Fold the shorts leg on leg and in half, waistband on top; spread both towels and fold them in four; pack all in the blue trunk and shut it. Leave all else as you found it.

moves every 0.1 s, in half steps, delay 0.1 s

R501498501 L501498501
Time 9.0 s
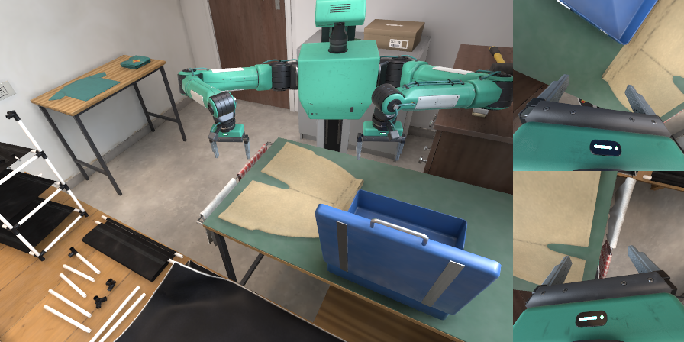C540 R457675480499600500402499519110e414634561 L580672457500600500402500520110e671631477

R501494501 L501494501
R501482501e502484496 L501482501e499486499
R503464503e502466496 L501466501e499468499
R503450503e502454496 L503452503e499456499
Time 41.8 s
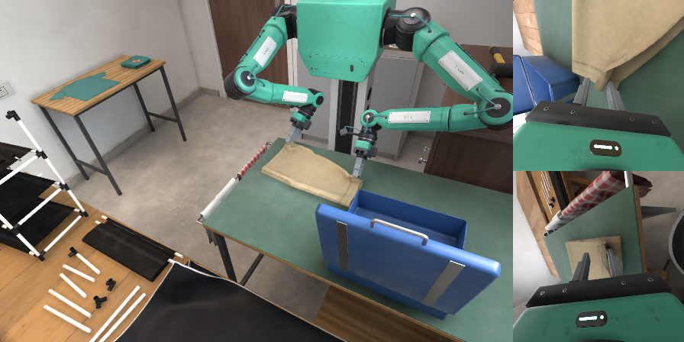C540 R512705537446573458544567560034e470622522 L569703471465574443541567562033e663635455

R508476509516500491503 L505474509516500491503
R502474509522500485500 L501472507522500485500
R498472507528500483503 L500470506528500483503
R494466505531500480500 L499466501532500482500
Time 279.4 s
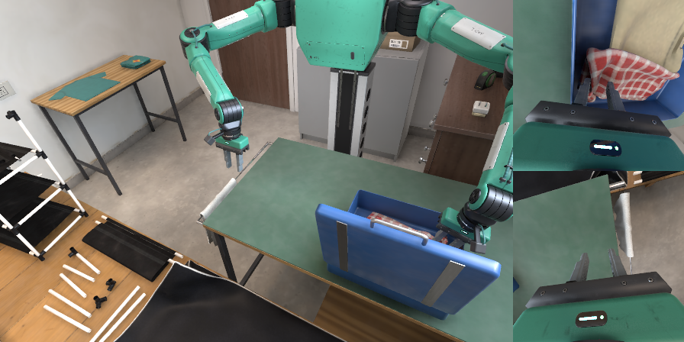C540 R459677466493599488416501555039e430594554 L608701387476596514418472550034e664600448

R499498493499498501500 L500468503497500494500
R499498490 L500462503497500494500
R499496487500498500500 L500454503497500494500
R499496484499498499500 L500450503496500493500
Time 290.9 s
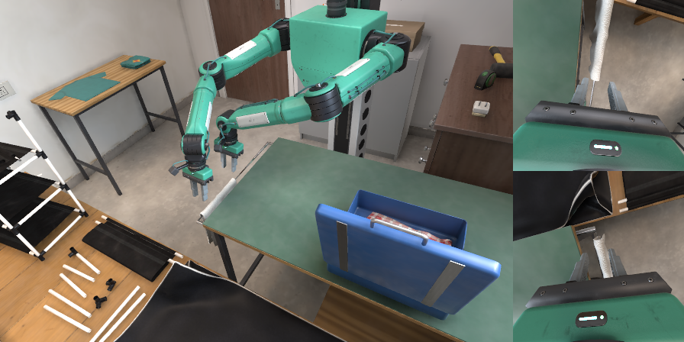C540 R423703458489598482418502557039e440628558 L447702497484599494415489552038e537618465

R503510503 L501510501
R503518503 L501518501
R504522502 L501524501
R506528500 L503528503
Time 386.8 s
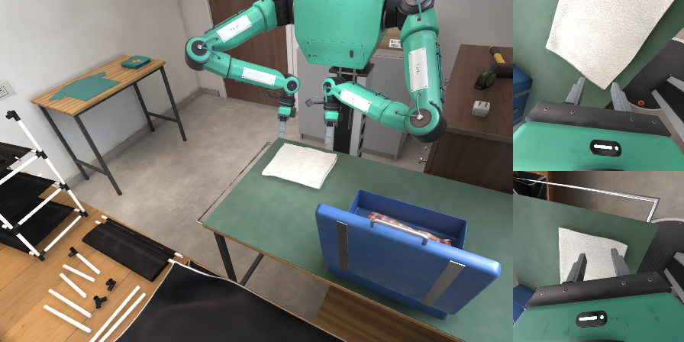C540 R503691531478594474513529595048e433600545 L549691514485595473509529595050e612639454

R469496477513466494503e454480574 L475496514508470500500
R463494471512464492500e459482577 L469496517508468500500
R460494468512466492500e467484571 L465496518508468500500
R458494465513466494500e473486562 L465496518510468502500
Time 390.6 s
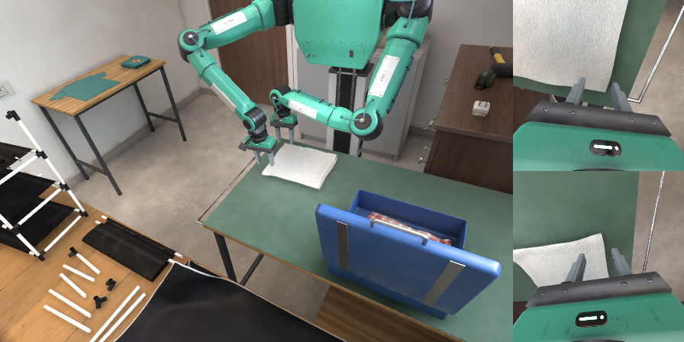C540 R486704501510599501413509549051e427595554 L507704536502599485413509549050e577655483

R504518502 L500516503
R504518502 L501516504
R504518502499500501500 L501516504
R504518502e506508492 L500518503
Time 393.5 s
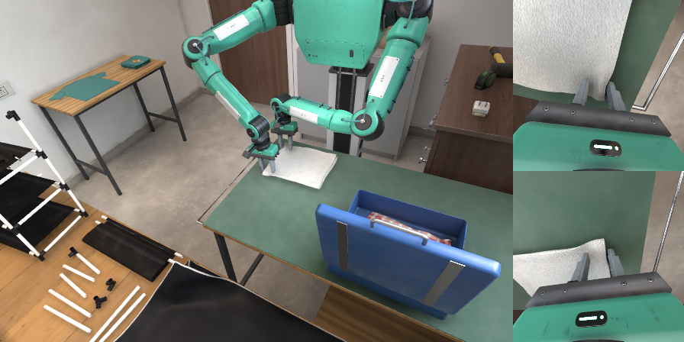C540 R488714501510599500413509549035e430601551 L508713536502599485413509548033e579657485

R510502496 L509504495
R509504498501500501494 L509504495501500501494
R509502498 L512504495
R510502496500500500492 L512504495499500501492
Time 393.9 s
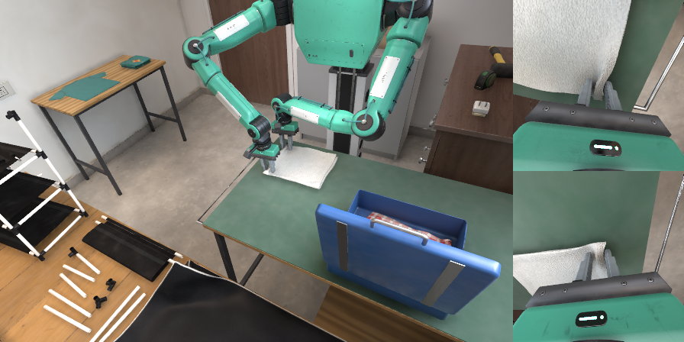C540 R489713500510599500413509549024e430601550 L508712535502599486413509549024e580657484

R512504495 L512504495
R513504496500500500493 L512506495499500499493
R513502496 L513506494
R513502496500500500494 L514506495501500499493
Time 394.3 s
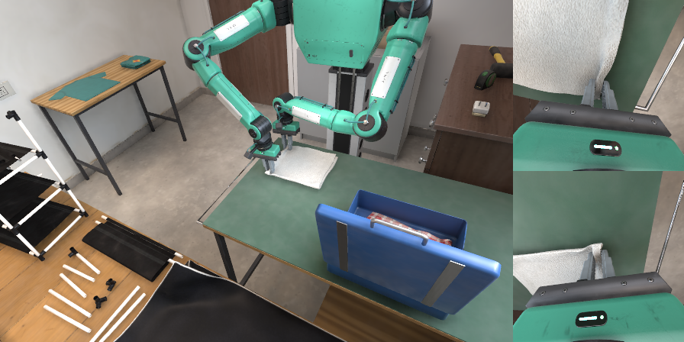C540 R490713500510600500413509549013e431601549 L509712534501599485413508548014e581657484

R514502495500500500494 L513504496501500499493
R513502496 L513504496499500499494
L510504496499500499494
L509504498500500500495
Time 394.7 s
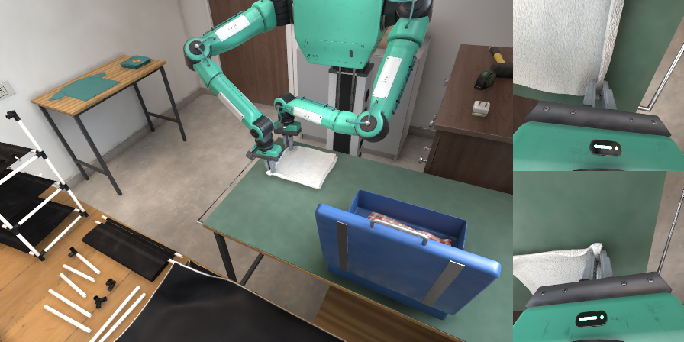C540 R491713499509600500413508549008e432602548 L511712534501599485413508549010e583657483

hold
hold
L506506497500500497500
hold
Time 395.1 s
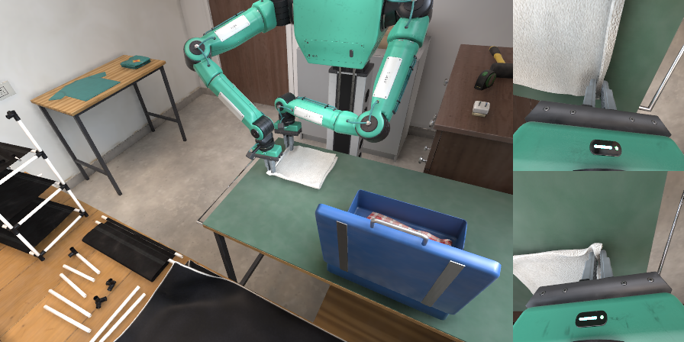C540 R491713499509600500413508549008e432602548 L511712534501599486413508549010e583657482

hold
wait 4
R509498498 L507500499500500500500
R509494498 L509496498
R509488498500500500500 L509492498501500501500
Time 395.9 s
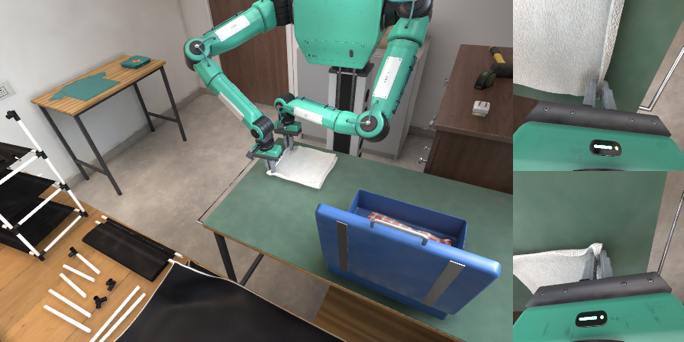C540 R491713499509600500413508549008e432601548 L511712534501599486413508549010e583657482

R509482498501500501500 L509486498
R510478496501500504500 L509480498501500504500
R513476496503500506500 L510476496503500506500
R516474494503500506500 L513472494503500506500
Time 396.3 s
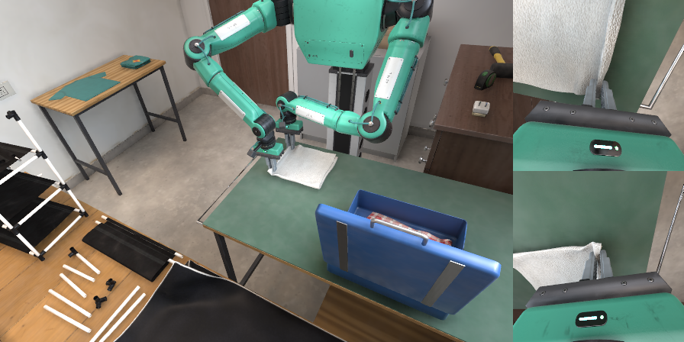C540 R493710498508600501413506549008e432600546 L513709533500599487413506549010e585657481

R517472492504500504500 L517472492503498506500
R519472491504500504500 L519472491503500506500
R520472490503500506500 L520474490503500506500
R522474491504500507500 L522474488503500506500
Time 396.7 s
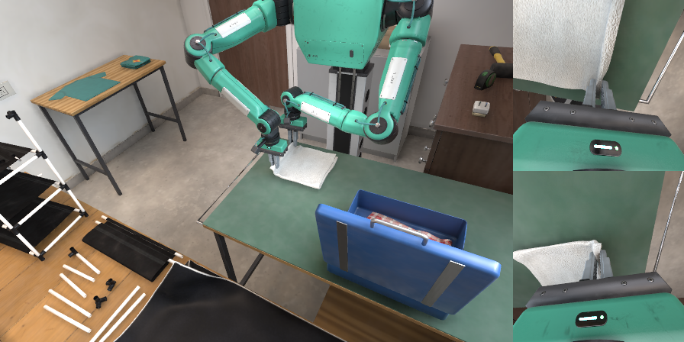C540 R496704497504600504413502549008e434597542 L516704531495599489413502549010e589656477

R525474488504500507500 L523476490503500506500
R525476488503500506500 L525478488503500506500e527490476
R525478488503500506500 L525478488503500506500
R525480488505500506500 L525480488504500504500
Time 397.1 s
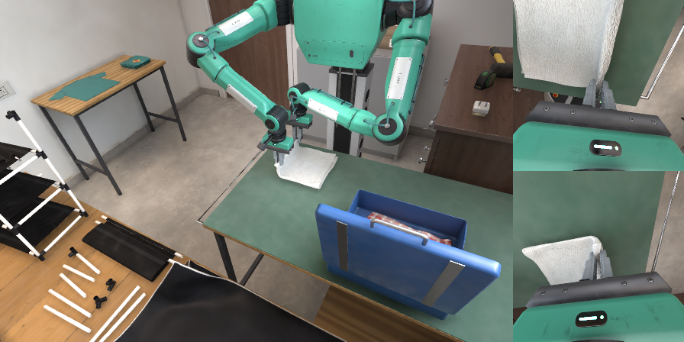C540 R500699494499600506413496549008e438594537 L520699528491599491413497549010e595655473

R527480489505500506500 L527482489504500504500
R527480489503500506500 L529482487503500506500
R528482486503498506500 L529484487503500506500
R528484486504500507500 L528486486504500507500
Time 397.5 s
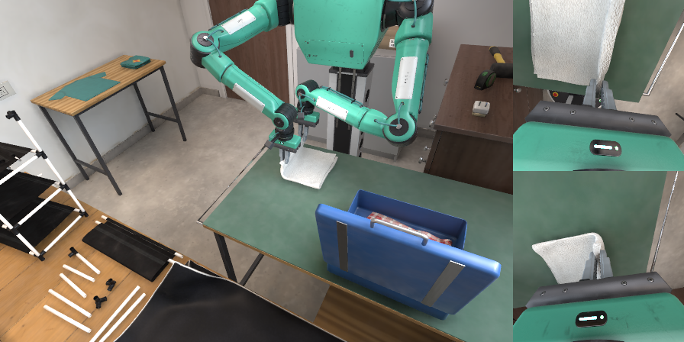C540 R505695491495599509413491549007e443592531 L526695525487599493413492549010e602654469

R529488487504500507500 L528488486504500507500
R530492486504500507500 L530492486504500507500
R530494486505500509500 L530498486504500507500e548488481
R530500486505500509500 L530502486504500507500
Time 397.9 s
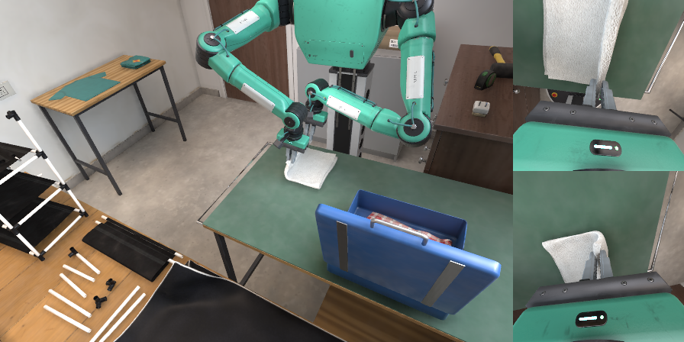C540 R511693488490599512414485548007e450591525 L532692522482598496414486548010e612652465

R529502487504500507500e538500471 L528504486503500506500
R519502494501500504500 L519502494503500503500
hold
hold
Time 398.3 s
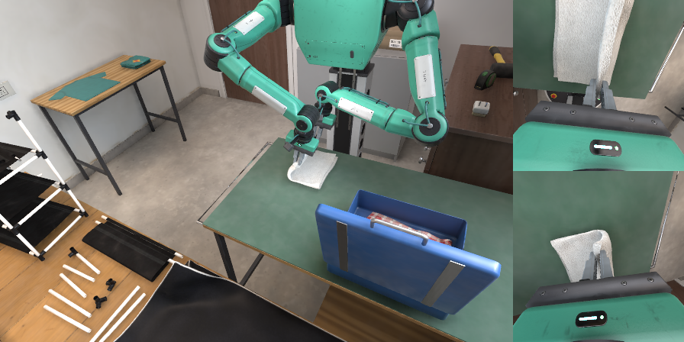C540 R517693485484598515415479548007e458591519 L537693519478597499414481548010e621651462

hold
hold
hold
L500500503
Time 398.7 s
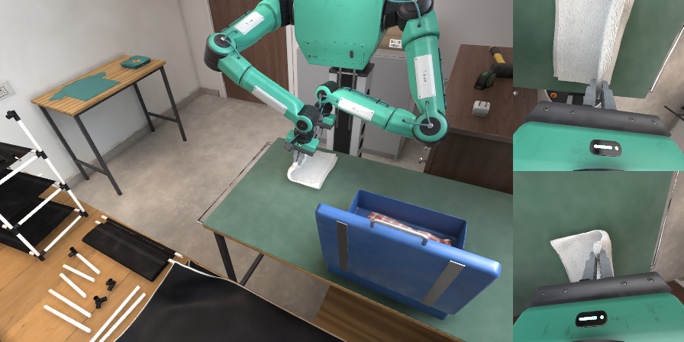C540 R517693485484598515415479548007e458591519 L537693519478598499414481548010e621651462

R499500501
hold
hold
R500498503
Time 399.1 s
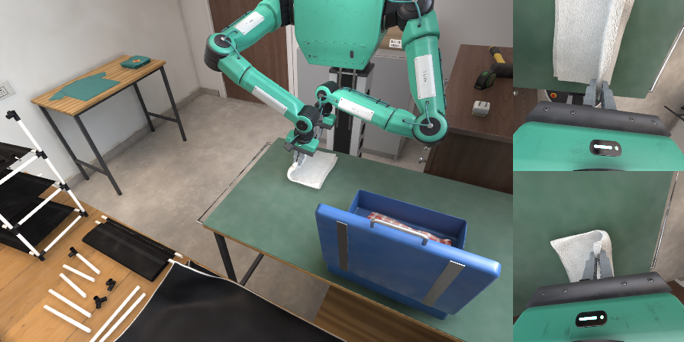C540 R516693485484598515415479548007e458592519 L537693519478598499414481548010e621651463

hold
R504500499501500504500 L504500499500500503500
R514504495504500507500 L513502494501500504500
R523508490505500509500 L522506488504500507500
R527510489505500509500 L525510486504500507500
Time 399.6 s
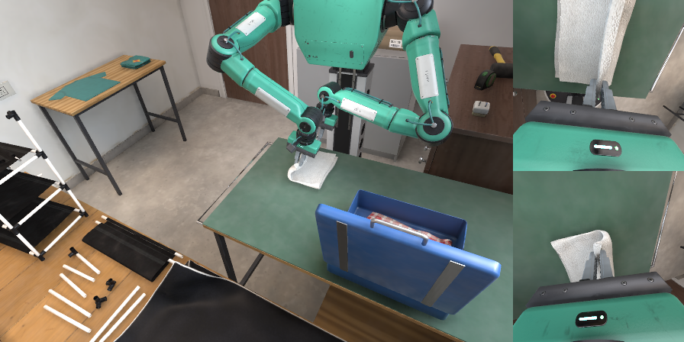C540 R518694484481597517415475547007e460592517 L539694518476597499415479548010e624651462

R527514489505500509500 L526514487504500507500
R525516488502500509500 L526516490504500507500
R523518490502500509500 L525518488504500507500
R523518490504500507500 L525520488504500507500
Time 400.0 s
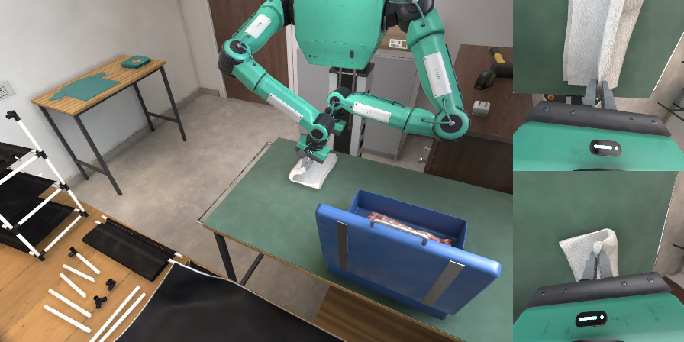C540 R524697481475595520417468546007e469596512 L544697515471596502416473547010e636649462

R522520491504500507500 L523522490504500507500e547482501
R519524491504500507500 L519524491503500506500
R516524494504500507500 L516524494503500506500
R513522496504500507500 L514522495503500506500
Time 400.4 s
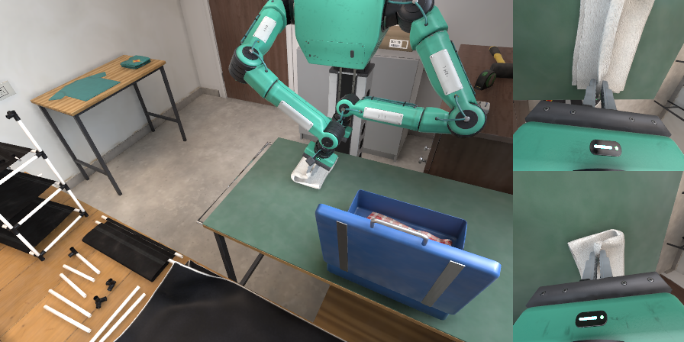C540 R528702479469592523419462545007e479600509 L548702512466594505417468546010e646646462

R509518498503500506500 L512520495503500506500
R506516497503500506500e521528500 L507518499503500506500
R503514500501498504500e514534504 L503514500
R501512501500498503500e505528506 L501510501501500501500
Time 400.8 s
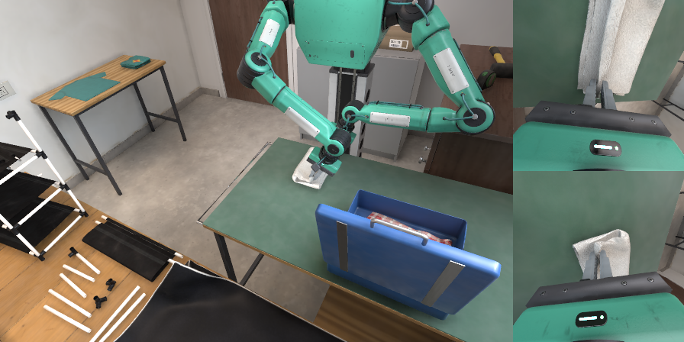C540 R530707478465590526421457544006e485605507 L551707511462592507419463545010e652645464

R499506501e501518504 L500506503
R500502503
R500500503500500500500
hold
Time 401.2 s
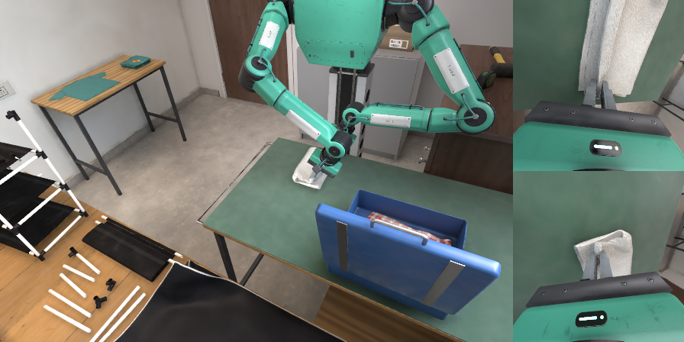C540 R530708477464590526421456544006e485609508 L551708511462592508419463545010e653645464

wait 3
R497498503
L497498503
hold
hold
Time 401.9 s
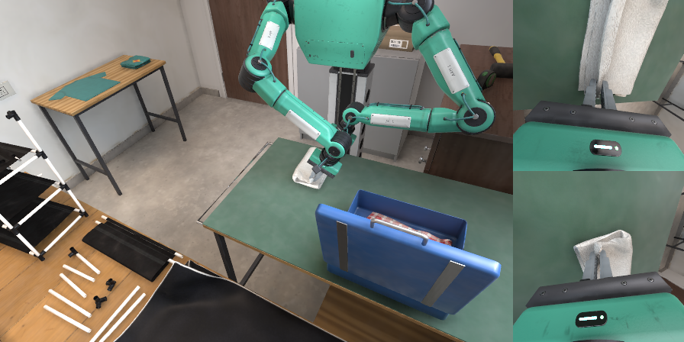C540 R530708478464590526421456544006e485609508 L551708511462592508419463545010e653645464

hold
L501500501
R501498501
R503500500 L504500502
R504500502 L506500503499500499500
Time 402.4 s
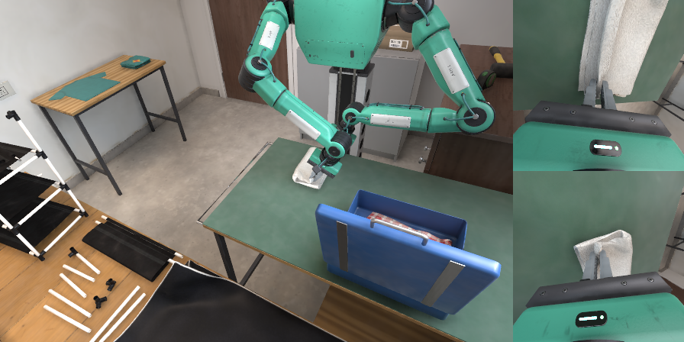C540 R530708477464590526421456544006e485609508 L551708511462592508419463545010e653645464

R504500502 L506500503
R503498500500500500505 L504500502499500499510
R503498500 L504498502
R503498500500500500510 L504498502499500499500
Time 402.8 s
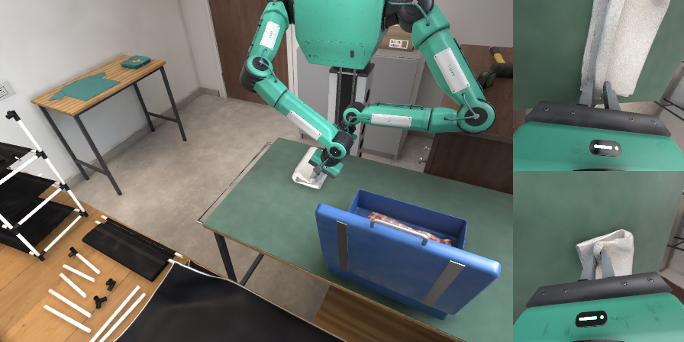C540 R531708477464590526421456544012e486610508 L552708511463592507419464545020e654645464

L503498500
R501496501500500500506 L501496501497500497507
R503494500499500499500 L501494501
R504492499496500496500 L503492500497500494500
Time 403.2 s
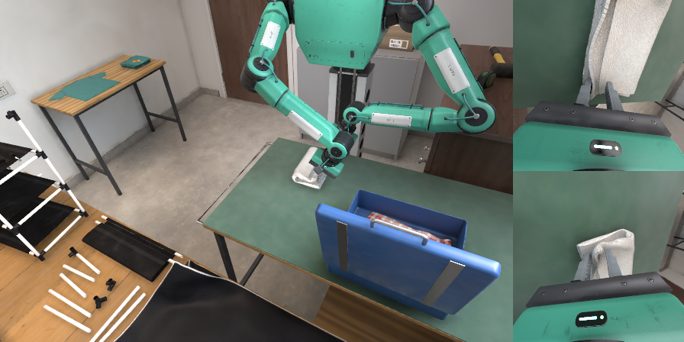C540 R532708477464590526421456543028e487610508 L552708511464593506418465546027e654645464

R506488497496500493500 L504488499496500493500
R506484497495500491504 L504484499496502493504
R506480497495502491500 L506480497496500493500
R506478497495502491500 L506478497496500493500
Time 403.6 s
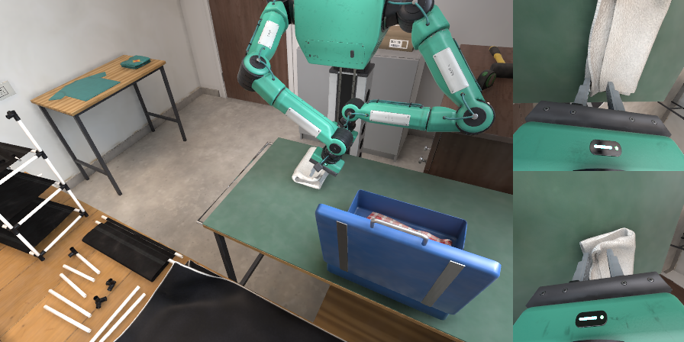C540 R533706476469592523419462545032e484608508 L554705510468595504417470547031e652644463

R507476499495500491500 L504476499495500491500
R506476500495500491500 L501476499495500491500
R500476503493500490500 L497476500495500491500e472494487
R494474503495500488503 L494476503495500491503e465496486
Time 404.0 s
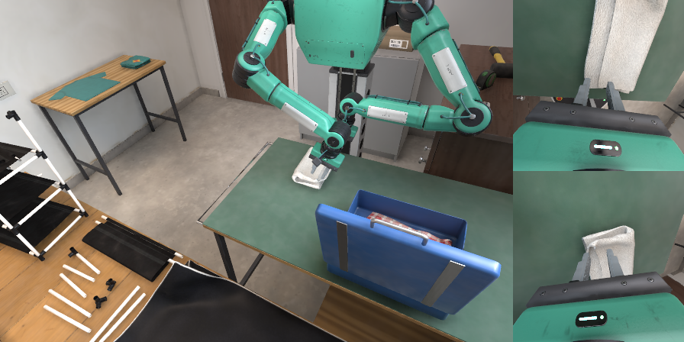C540 R534701475475595520417469547032e480605509 L555700509474597500415477548031e649644461

R488472505494500487500 L490476507495500491500
R484474509494500487500 L485476508493500490500
R481480512492500488500 L482482510493500490500
R477488513492500488500 L480490513495500491500
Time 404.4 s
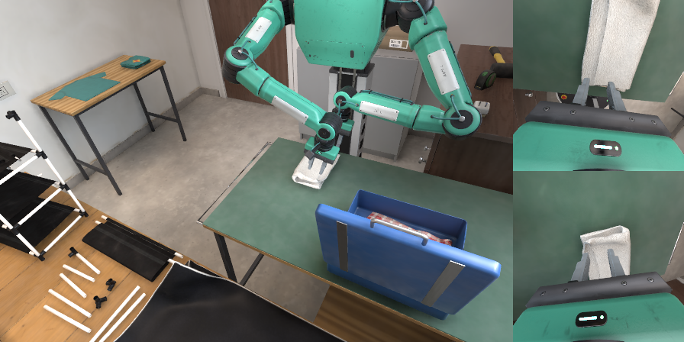C540 R532696476484598515415479548035e471601512 L552695510481598496414485549034e640644459

R474494516494500487500 L475496514495500491500
R471498518494500487497 L471498516495500491500
R466502520494500487497 L468500518495500491500
R465504521493500490500 L466502522495500491500
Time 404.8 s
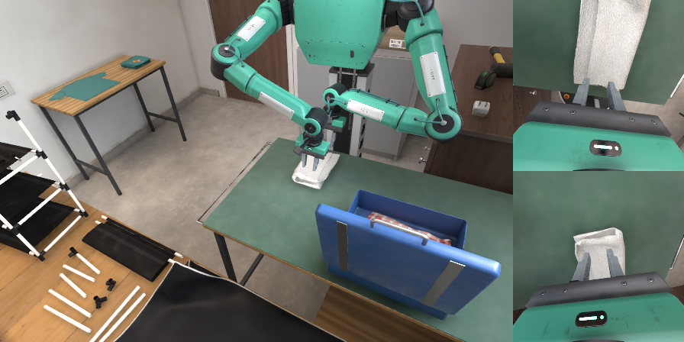C540 R526695479493599510413489549032e461600518 L547695513487599493413492549034e629648460

R465504521493500490500 L465504524495500491500e436512512
R466504520495500491500 L468506521496500493497e443508511
R472506517496500493500 L474506516
R482506513497500494500 L481504512497500497500
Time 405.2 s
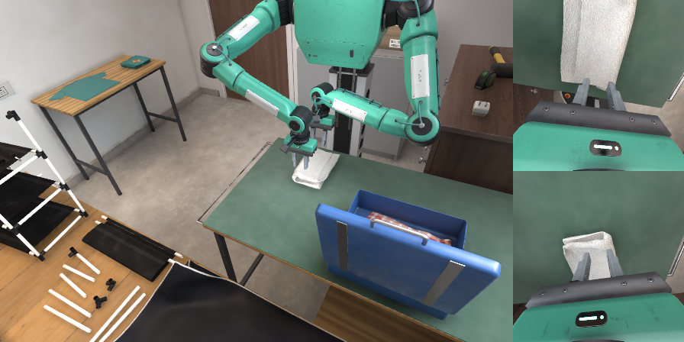C540 R519696483501600505413498549032e450600526 L540696517493599490413499549031e616651463

R490502507 L491500508
R497498503 L498500504
hold
hold
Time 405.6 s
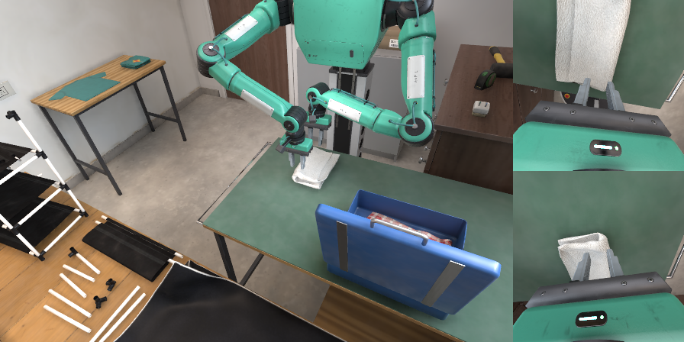C540 R517697484503600504413500549032e447600529 L538697518494599489413500549031e612652465

L501498501
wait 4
R503498500 L503500500
hold
hold
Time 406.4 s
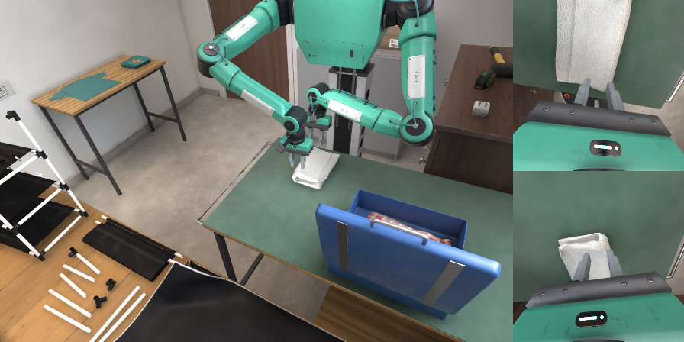C540 R517697484503600504413500549032e447600529 L538697518494599489413500549031e612652465

L501498501
hold
R500500503
R503504503 L501504501
R503510503 L501508501
R503516503 L501514501
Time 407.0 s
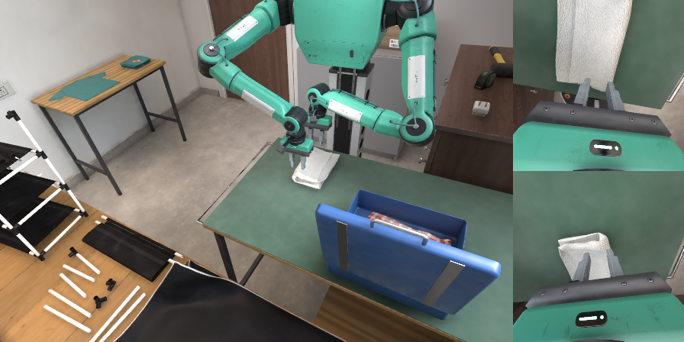C540 R517697484503600505413500549032e447601529 L538697518494599489413500549031e612652465

R504520504 L501520501
R506524503 L501522501
R506524503 L503522500
R504524504 L503522500501500499500
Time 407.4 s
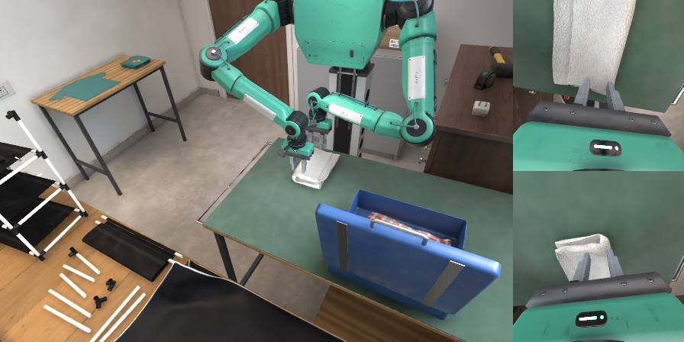C540 R518702485503600505413500549032e449604528 L538702518494599489413500549031e613653466

R504522504 L501522501
R503522503 L501522501
R503522503 L501520501
R503518503 L501516501e501500499
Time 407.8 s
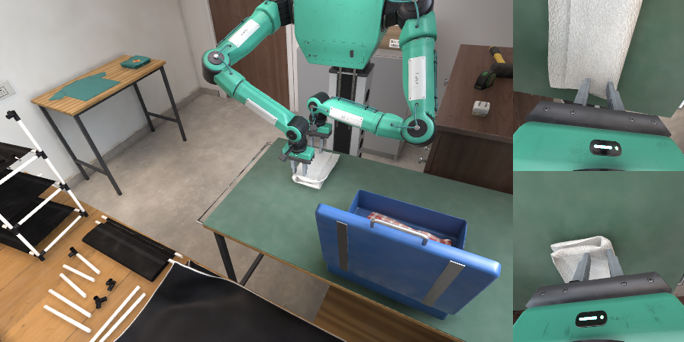C540 R519708485503600505413500549032e450607528 L538707518494599490413500549031e615654467

R503512503 L501512501e500498497
R501506501
R501502501
hold
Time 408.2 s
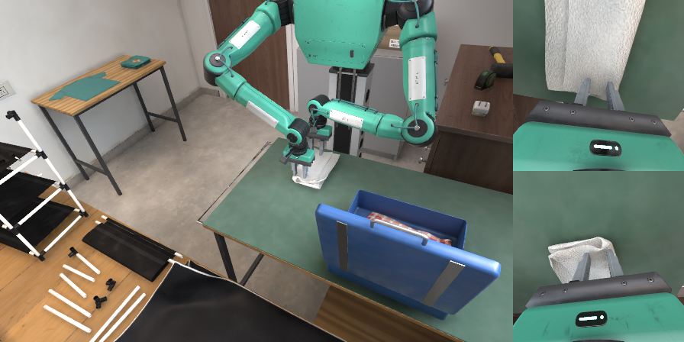C540 R519710485503600505413500549031e451609528 L538709518494599489413500549031e615654467

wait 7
R501502501 L500502500
hold
hold
L500500503
hold
L500502503
hold
hold
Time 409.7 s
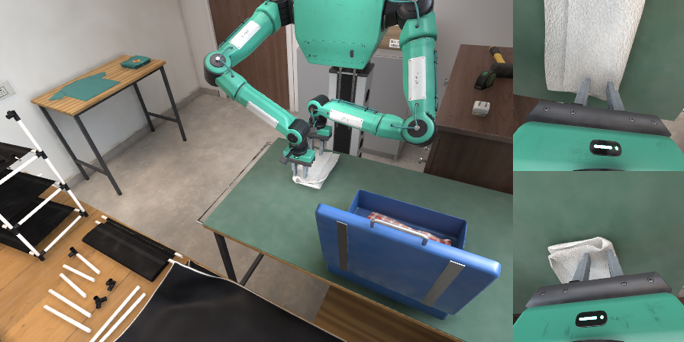C540 R519710485503600505413500549031e451609528 L538709518494599490413500549031e615654467

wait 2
R501502501 L501500501
R503502500 L503502500
R504500499 L504502499
R509500498 L507500496
R510500496 L507500496
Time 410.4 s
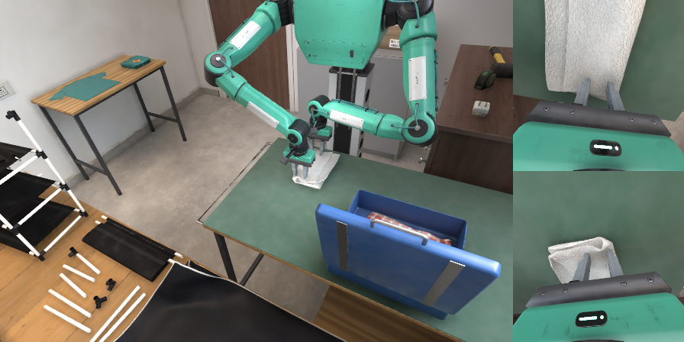C540 R519710485502600505413500549031e451610528 L539709518494599490413500549031e616654467

R510500496 L510502496
R510500496 L510502496
R510500496 L510500496
R509500498 L507500496
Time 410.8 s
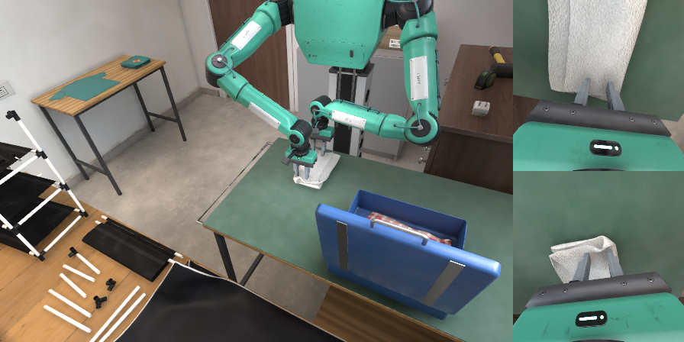C540 R521711484502600505413500549032e453610527 L540710517494599490413500549031e618654466

R506500497 L506502497
R506500497 L504502499
hold
hold
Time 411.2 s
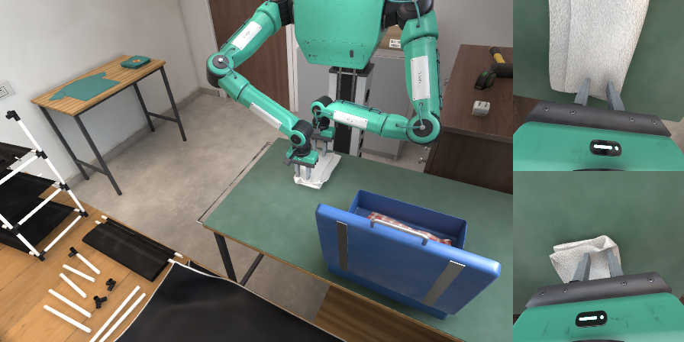C540 R522711484502600505413500549031e454610526 L541710516494599490413500549031e619654466

L503500500
R503496500 L503496500
R503490500 L503490500
R503484500 L501484501
R501478501 L500480500
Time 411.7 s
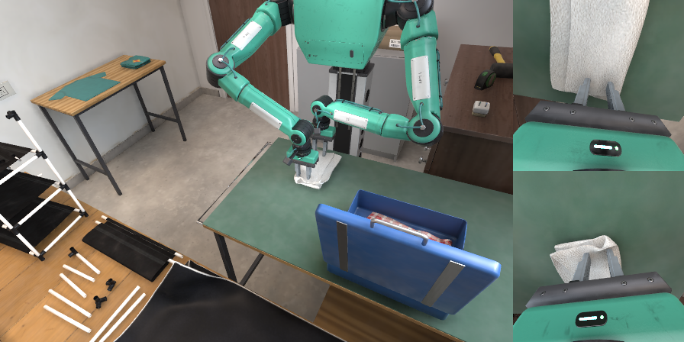C540 R522710483502600505413500549032e454610526 L542709516494599490413500549031e619653466

R499472501 L499474501
R497470503500500500503 L501472501500498500503
R496468501 L500472503
R496468501 L499472501500500500504
